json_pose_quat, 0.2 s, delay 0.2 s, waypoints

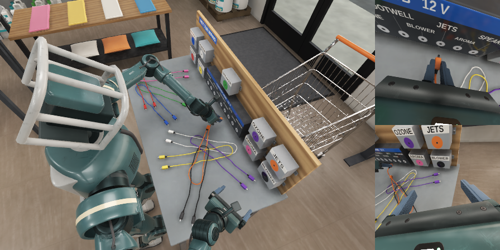R 432 -264 1051, 75 34 -57, 42 -91 1, 110. L 595 184 912, 65 1 -76, 2 -100 0, 14. Base. Camera 194 -403 1824, 20 54 -82, 94 -34 1
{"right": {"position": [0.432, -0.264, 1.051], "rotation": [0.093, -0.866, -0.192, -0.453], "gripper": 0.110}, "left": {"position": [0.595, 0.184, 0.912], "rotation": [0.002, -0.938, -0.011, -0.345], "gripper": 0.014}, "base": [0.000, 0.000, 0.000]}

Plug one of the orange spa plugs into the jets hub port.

{"right": {"position": [0.433, -0.264, 1.051], "rotation": [0.091, -0.865, -0.196, -0.452]}, "left": {"position": [0.604, 0.187, 0.912], "rotation": [0.000, -0.939, -0.002, -0.345], "gripper": 0.000}}
